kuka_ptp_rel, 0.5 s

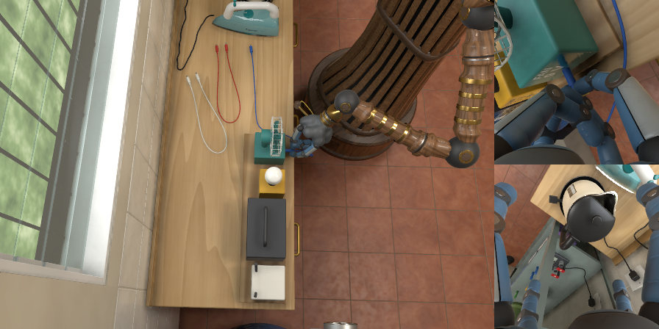R joints -19 104 73 138 -109 -93 -81, 333 -509 345, 5 0 -100, 75 -66 4, 195, tips 0 -110 179, 109 0 179, 0 109 179, -109 0 179. L joints 65 54 -105 125 18 -77 123, 680 188 43, 65 -4 -76, -38 -88 -28, 3, tips 0 8 167, -26 0 111, 1 -14 179, 16 0 142. Torso joints 330. Base. Camera 1139 537 1560, -18 -25 -95, -83 56 1

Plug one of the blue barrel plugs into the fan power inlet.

R: PTP_REL {A1 0.06, A2 0.09, A3 -0.10, A4 0.09, A5 -0.09, A6 0.01, A7 -0.17}
L: PTP_REL {A1 3.75, A2 1.69, A3 -1.16, A4 4.44, A5 1.70, A6 -0.38, A7 -0.66}
L: GRIP(4.6)
L: SET_thumb({thumb_x 0.0, thumb_y -3.8, thumb_z -3.6})
L: SET_middle({middle_x -6.0, middle_y -6.5, middle_z 2.3})
SET_base({forward 0.4, left -0.2, turn_left -0.07})
